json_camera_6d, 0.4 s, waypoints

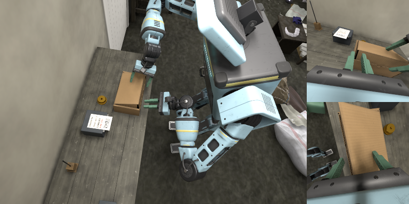R -78 -112 1066, -34 69 64, -94 -26 -22, 85. L -36 11 980, -96 3 28, 10 -89 44, 20. Base. Camera 1022, 10 -45 -89
{"right": {"position": [-0.078, -0.112, 1.066], "rotation": [-0.012, 0.678, -0.735, -0.940, -0.259, -0.223], "gripper": 0.085}, "left": {"position": [-0.036, 0.011, 0.980], "rotation": [-0.261, -0.450, -0.854, 0.099, -0.892, 0.440], "gripper": 0.020}, "base": [0.000, 0.000, 0.000]}

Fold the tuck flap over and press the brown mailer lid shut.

{"right": {"position": [-0.074, -0.105, 1.076], "rotation": [-0.033, 0.681, -0.731, -0.937, -0.275, -0.214], "gripper": 0.085}, "left": {"position": [-0.043, 0.023, 0.976], "rotation": [-0.289, -0.295, -0.911, 0.063, -0.955, 0.289], "gripper": 0.027}, "base": [0.000, 0.000, 0.000]}
